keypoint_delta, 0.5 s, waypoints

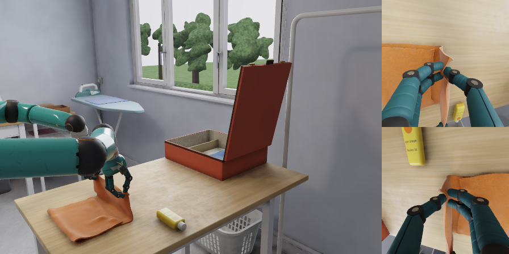R -251 507 1055, 19 97 16, -72 25 -64, 0, tips 0 -6 146, 12 12 146, -12 11 146. L -398 507 1211, 19 97 17, 73 -26 64, 0, tips 0 4 146, 12 -11 146, -12 -10 146. Base. Camera 624, 0 25 97, 100 1 0

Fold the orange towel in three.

R500497500501500501501500501t500529480i500479490m500480490 L500497500500500501500500501t500473482i500520491m500520490
